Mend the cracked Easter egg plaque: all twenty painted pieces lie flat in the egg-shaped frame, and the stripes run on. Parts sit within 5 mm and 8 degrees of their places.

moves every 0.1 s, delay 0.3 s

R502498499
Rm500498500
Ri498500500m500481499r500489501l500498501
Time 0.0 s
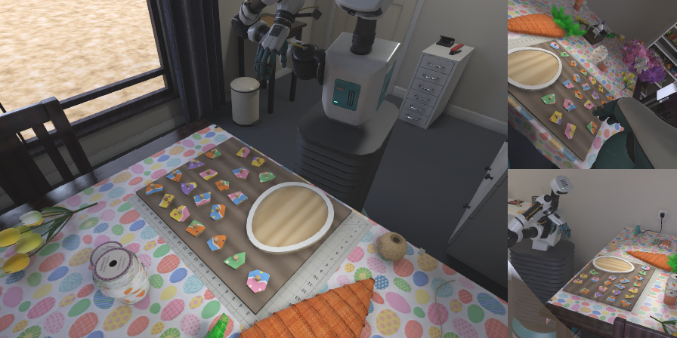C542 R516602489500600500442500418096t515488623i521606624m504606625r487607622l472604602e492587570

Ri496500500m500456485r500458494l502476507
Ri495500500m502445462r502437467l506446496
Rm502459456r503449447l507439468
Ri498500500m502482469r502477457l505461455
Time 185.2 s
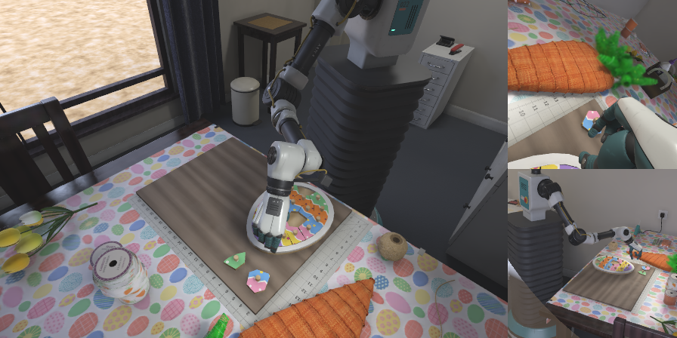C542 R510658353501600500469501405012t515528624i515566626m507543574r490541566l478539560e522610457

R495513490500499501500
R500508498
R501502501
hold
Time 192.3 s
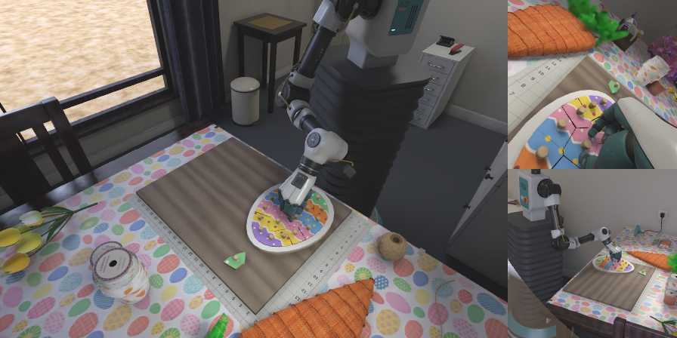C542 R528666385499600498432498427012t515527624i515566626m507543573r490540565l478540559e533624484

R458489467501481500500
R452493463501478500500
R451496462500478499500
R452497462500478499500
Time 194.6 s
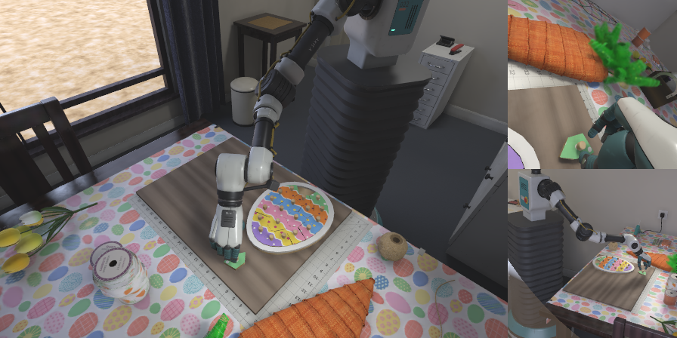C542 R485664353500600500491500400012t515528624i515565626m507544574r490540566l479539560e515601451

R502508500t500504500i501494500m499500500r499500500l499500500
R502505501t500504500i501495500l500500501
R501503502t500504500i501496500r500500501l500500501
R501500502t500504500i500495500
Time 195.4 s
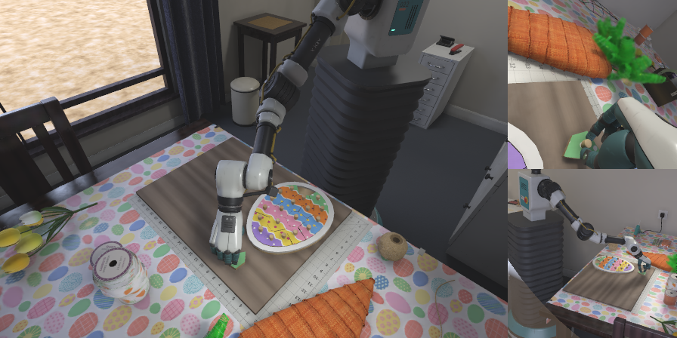C542 R485669353500600500491500400003t515533624i516558626m506544574r490540566l479539560e518601448

Rt501505499i501495499l501500497
R501492502m500500497r500500497
R502483502
R505474506500502500500t500504499r500501498l500501499
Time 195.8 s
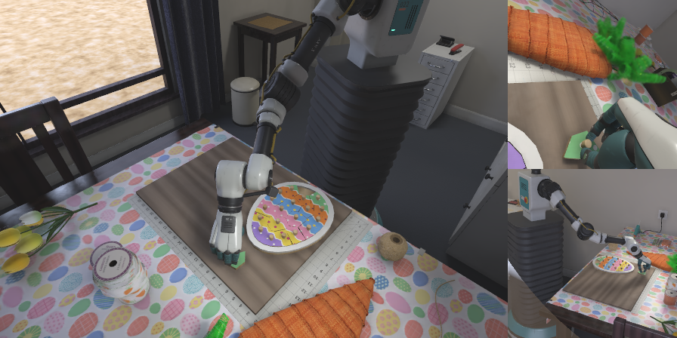C542 R485669353500600500491500400002t515533624i516557625m506544572r490540564l478539558e518601448

R511470514500505500500
R518471523500509500500
R526479532500513500500
R534487539500516499500
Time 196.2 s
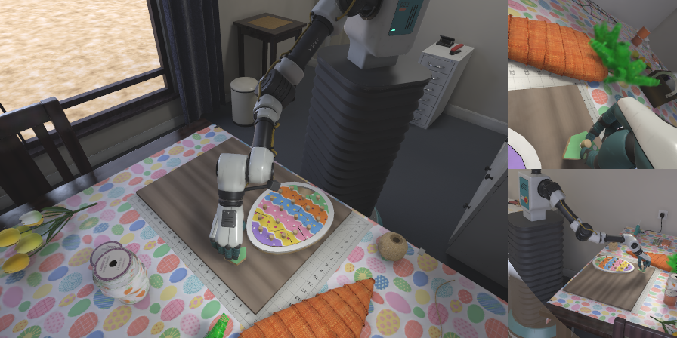C542 R486663354500600500489500401002t515534624i516557626m506544570r490541562l479540556e515601452

R539493544500519499500
R542496548500521499500
R544498551500523500500
R545499552500523500500
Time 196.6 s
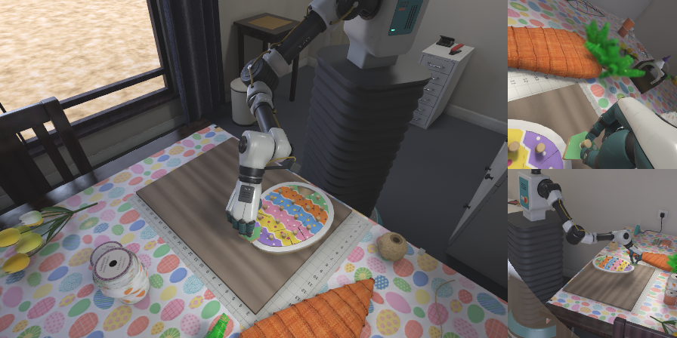C542 R497656366500600500471500404002t515534624i516557626m506544570r490541561l479540556e504599469

R545499551500523499500
R545500551501523499500
R544500550501522500500
R544501549501522500500
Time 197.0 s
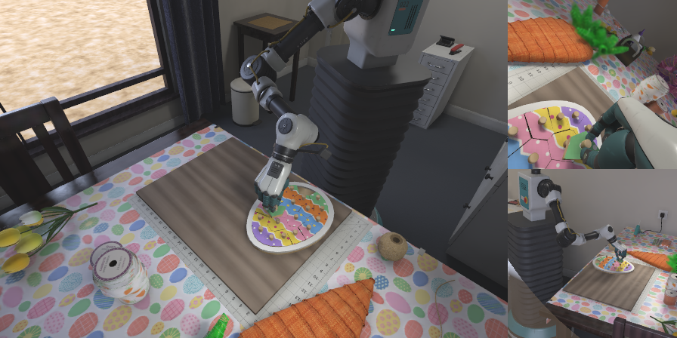C542 R514655386499600499443499418002t515534624i516557626m506544570r490541561l479540556e503602483

R540506544501520500500
R533514536502516499500
R523519523502510500500
R512520512501506500500
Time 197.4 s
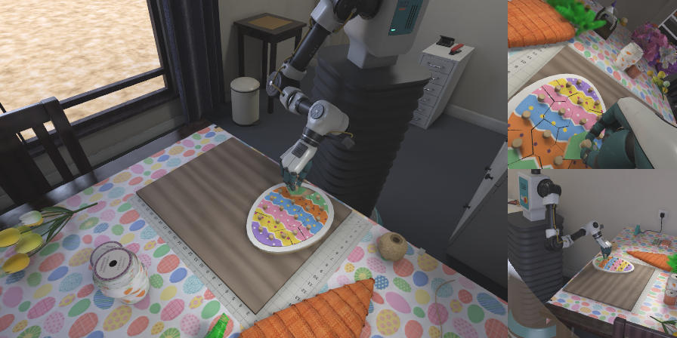C542 R531655406500600499421499439002t515534624i516557626m506544570r490541561l479540556e526620497

R505515504
hold
R502501499
R502499499
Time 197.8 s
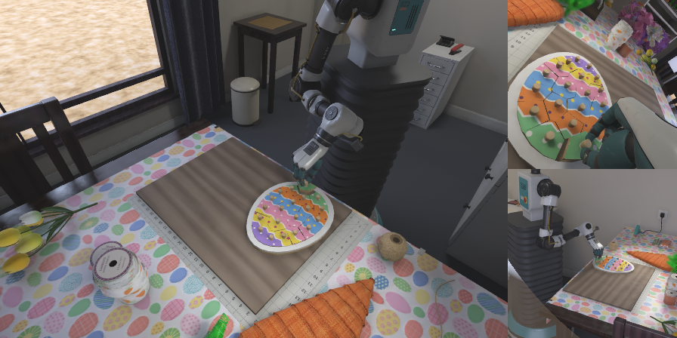C542 R539662415500600500413500450002t515534624i516557626m506544570r490541561l479540556e547627506

hold
hold
hold
R501499499
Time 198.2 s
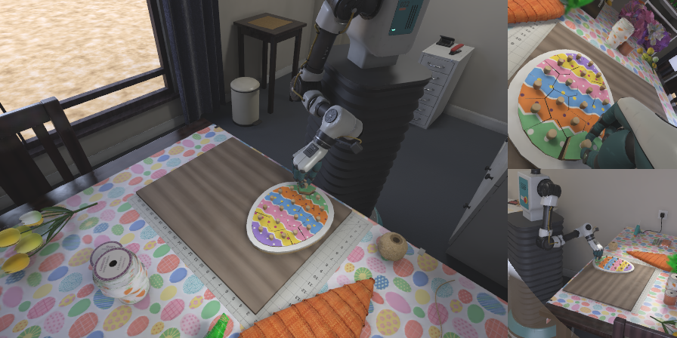C542 R539664415500600500413500450002t515534624i516557626m506544570r490541561l479540556e548627506

R500500498
hold
R501499499
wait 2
R502499501500502501500
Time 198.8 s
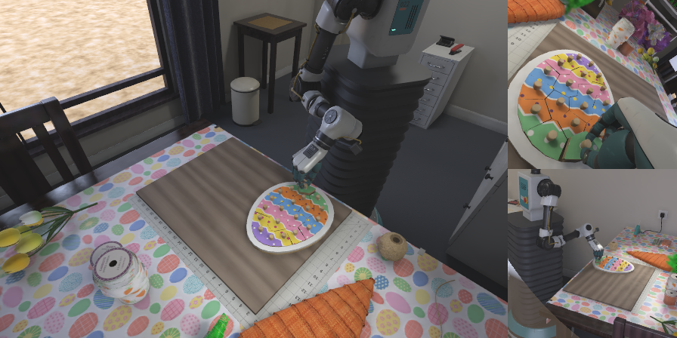C542 R539664414500600500414500450002t515534624i516557626m506544570r490541561l479540556e548627506

R503499501500503502500
R503499501499503502500
R502499500499503502500
hold
hold
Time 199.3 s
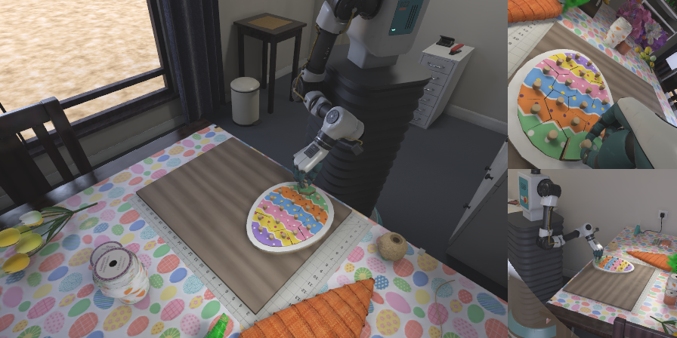C542 R539664414498600500412499452002t515534624i516557626m506544570r490541561l479540556e550628505

hold
R500499500
R500500500
R501501500
R501503500
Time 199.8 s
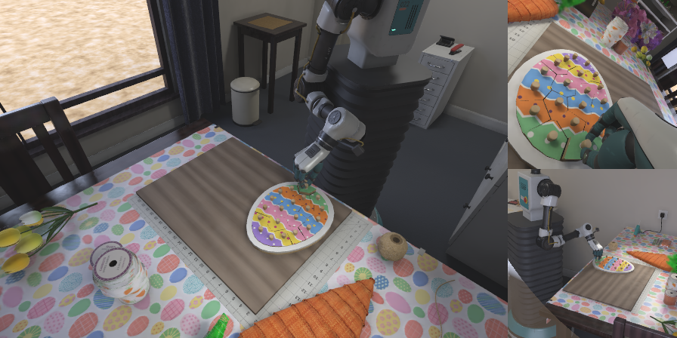C542 R539664414497600499411497454002t515534624i516557626m506544570r490541561l479540556e551628505

R501504500
R501505500t501503500i500497499m500500499
R501504500t500501500i500499500m500500499
R501503500t500499500i500501500m500500501
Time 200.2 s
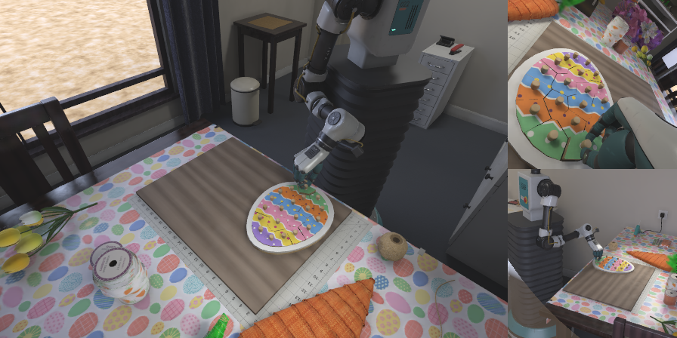C542 R539665415497600499411497454002t515534624i516557626m506544570r490541561l479540556e551628506

Rt500497500i500503500m500500501
Rt500495500i500505500
Rt500494500i499508500m500500502r500500502l500500501
Rt500498500i499506500r500499503l500500502
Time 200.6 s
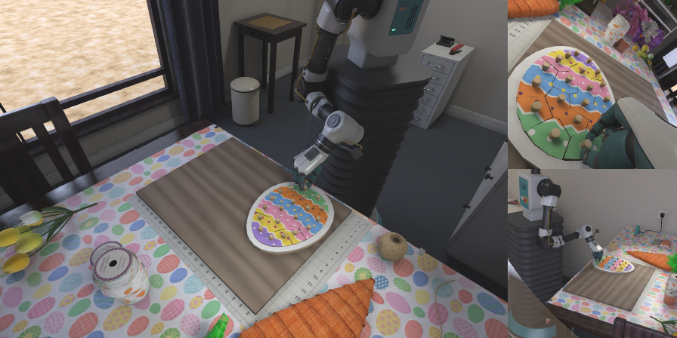C542 R539667415497600499411497454004t515532625i516558626m506544570r490541561l479540556e551628506

Rm500500502l500499503
Rm500500502r500500502
R501494500r500500502
R501485500m500499501
